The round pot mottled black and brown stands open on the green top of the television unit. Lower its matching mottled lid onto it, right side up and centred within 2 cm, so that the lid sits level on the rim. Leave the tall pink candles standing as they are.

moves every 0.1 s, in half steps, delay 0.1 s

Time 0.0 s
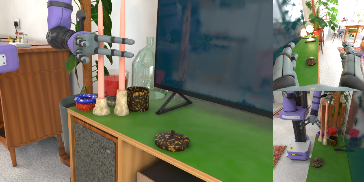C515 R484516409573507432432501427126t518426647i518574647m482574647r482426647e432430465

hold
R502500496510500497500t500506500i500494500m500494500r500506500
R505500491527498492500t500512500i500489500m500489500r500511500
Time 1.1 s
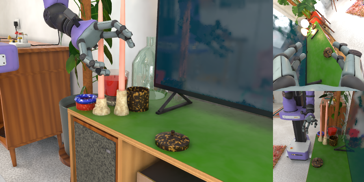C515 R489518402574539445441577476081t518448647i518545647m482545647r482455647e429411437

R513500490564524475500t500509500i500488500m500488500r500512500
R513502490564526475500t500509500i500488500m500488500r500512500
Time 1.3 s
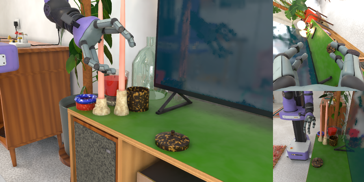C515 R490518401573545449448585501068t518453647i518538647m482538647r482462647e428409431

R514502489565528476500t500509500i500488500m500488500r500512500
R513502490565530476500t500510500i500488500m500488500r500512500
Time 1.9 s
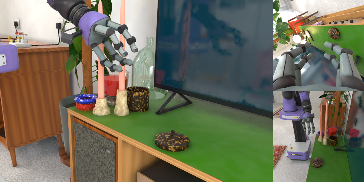C515 R495520398571559462483567572035t518473647i518524647m482524647r482476647e424405413

R518506491558532483500t500504498i500489497m500489497r500511497
R518506491557530485500t500501500i500499500m500499500r500501500
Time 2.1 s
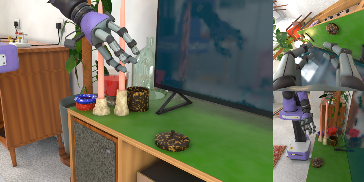C515 R497521397571562467497550587029t518474646i518519645m482519645r482481645e423405407

R520506490557528485500t500506500i500497500m500497500r500503500
R521508488556528487500t500500501i500506502m500506502r500494502e491510441
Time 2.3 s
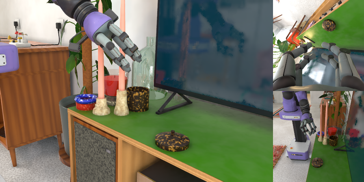C515 R500522396571565474513525596024t518478646i518518646m482518646r482482646e422406400

R521510488554528491500t500501501
R521510488555526492500
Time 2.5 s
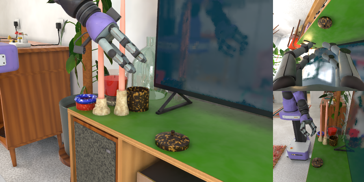C515 R502523396571567478521509597027t518477646i518520646m482520646r482480646e421407394

R521510488553524494500e484528416
R521512488552524495500i500501500m500501500r500499500e483538407
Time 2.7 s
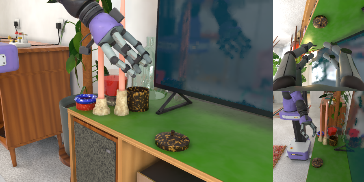C515 R504524394571569486530489595029t518477647i518522647m482522647r482478647e420410385

R523512490552526498500e479548402
R523510487550526499500e479552409
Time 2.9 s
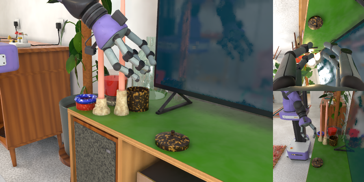C515 R507525393570571492540471587029t518477647i518522647m482522647r482478647e418415375

R521512488551524500500e478556418
R523514490550524502500e482552432
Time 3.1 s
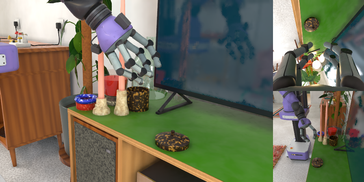C515 R510527392569572501550451572029t518477647i518522647m482522647r482478647e416421366

R523514490551526503500e489544450
R522514493551528506500e495540461
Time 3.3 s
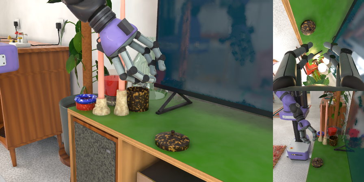C515 R512528392569572506555442560029t518477647i518522647m482522647r482478647e415426361

R518518491550528509500e498536471
R517518492550530509500e502532480
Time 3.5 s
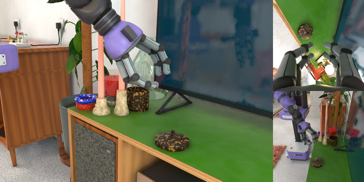C515 R514530391567573513563435542029t518477647i518522647m482522647r482478647e415430358

R518518494550532512500e508524491
R516518495551534513500e514514502
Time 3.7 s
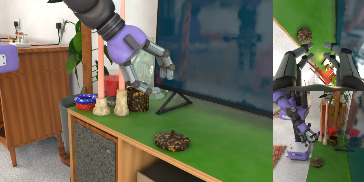C515 R516532390566573519570432520029t518477647i518522647m482522647r482478647e416432357

R515522496551534516500
R513522497550536519500
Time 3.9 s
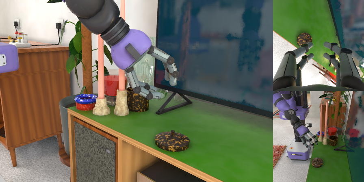C515 R517535390564573524575434497029t518477647i518522647m482522647r482478647e418433358

R513522497552538520500e539492543
R513522497550538522500e545494551
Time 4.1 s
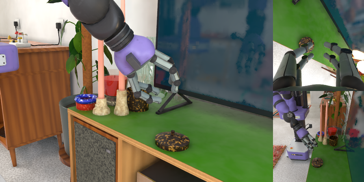C515 R519538390562572530578443474029t518477647i518522647m482522647r482478647e422433363

R514522499549538523500e543504545
R512528499551540526500e540516535
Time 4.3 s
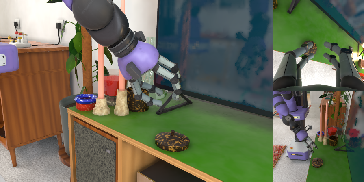C515 R521541390560571536576461448029t518477647i518522647m482522647r482478647e427433368

R511530501548540526500e535524526
R512532503544536527500e529530518
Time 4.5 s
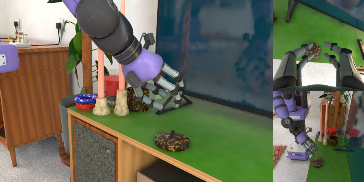C515 R522543390559571539572475435029t518477647i518522647m482522647r482478647e431435371

R512532506536530523500e526532513
R511534507526524517500
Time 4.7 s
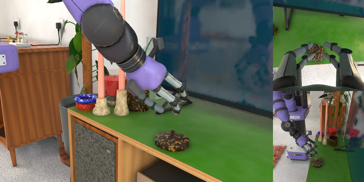C515 R523547391557570542565492425029t518477647i518522647m482522647r482478647e434439372

R508524507516514510500
R504510502
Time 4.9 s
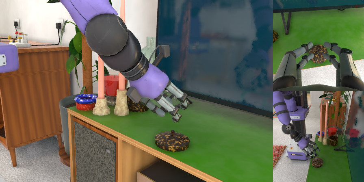C515 R524550391557570544561500421029t518477647i518522647m482522647r482478647e436442373

hold
hold
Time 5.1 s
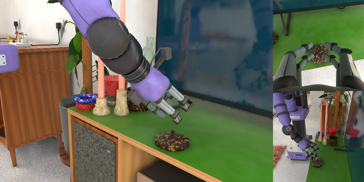C515 R524550391557570544561500421029t518477647i518522647m482522647r482478647e436442373

R505510503
R511520507
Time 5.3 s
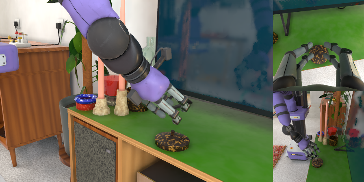C515 R525552392557570544561500421029t518477647i518522647m482522647r482478647e437443373

R513528510
R510530510
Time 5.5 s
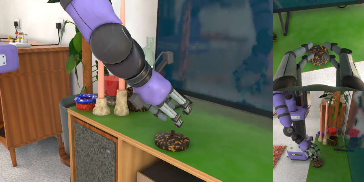C515 R526555393557570544561500421029t518477647i518522647m482522647r482478647e438446374

R508530507
R504526505
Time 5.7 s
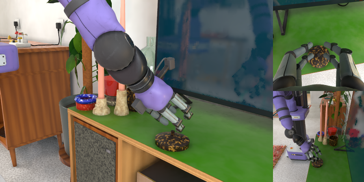C515 R527558394557570544561500421029t518477647i518522647m482522647r482478647e439449374

R502520503
R501516502
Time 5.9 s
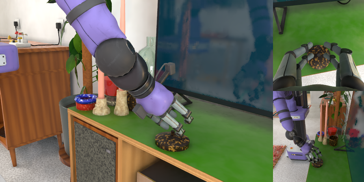C515 R527560394557570543561500421029t518477647i518522647m482522647r482478647e440451374

R500508500
R500502500
